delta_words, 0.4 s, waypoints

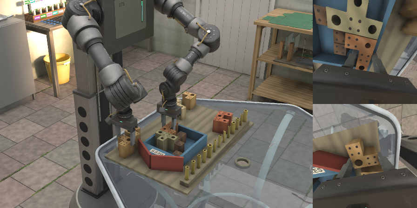R -133 974 1482, 1 100 0, -81 0 58, 71. L 65 967 1581, 0 100 0, -81 0 59, 45. Base. Camera 1772, 0 47 88, 100 -1 0

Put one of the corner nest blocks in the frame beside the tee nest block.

R right 3 up 55 near 1 ccw 3 close 10 L right 2 up 43 away 7 ccw 1 open 8 B500500500
